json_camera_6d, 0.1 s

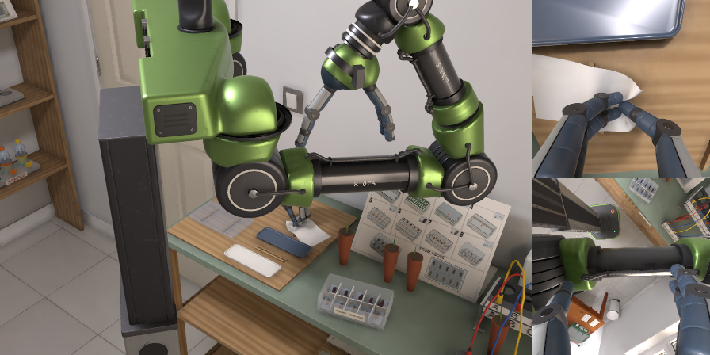R 130 -71 1013, 0 85 53, 98 -11 18, 126, tips 0 -75 146, 12 74 147, -12 74 147. L 101 149 2100, -2 83 55, -70 -41 59, 0, tips 0 5 144, 12 -6 145, -12 -6 145. Base. Camera 2128, 0 -84 -54
{"right": {"position": [0.130, -0.071, 1.013], "rotation": [-0.208, -0.523, 0.827, 0.978, -0.112, 0.176], "gripper": 0.126, "thumb": [0.000, -0.075, 0.146], "index": [0.012, 0.074, 0.147], "middle": [-0.012, 0.074, 0.147]}, "left": {"position": [0.101, 0.149, 2.100], "rotation": [-0.717, 0.376, -0.587, -0.697, -0.407, 0.591], "gripper": 0.000, "thumb": [0.000, 0.005, 0.144], "index": [0.012, -0.006, 0.145], "middle": [-0.012, -0.006, 0.145]}, "base": [0.000, 0.000, 0.000]}

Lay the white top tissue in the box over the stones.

{"right": {"position": [0.130, -0.071, 1.013], "rotation": [-0.208, -0.523, 0.826, 0.978, -0.112, 0.176], "gripper": 0.126, "thumb": [0.000, -0.075, 0.146], "index": [0.012, 0.074, 0.147], "middle": [-0.012, 0.074, 0.147]}, "left": {"position": [0.103, 0.134, 2.089], "rotation": [-0.717, 0.376, -0.587, -0.697, -0.407, 0.591], "gripper": 0.000, "thumb": [0.000, 0.005, 0.144], "index": [0.012, -0.004, 0.144], "middle": [-0.012, -0.005, 0.144]}, "base": [0.000, 0.000, 0.000]}
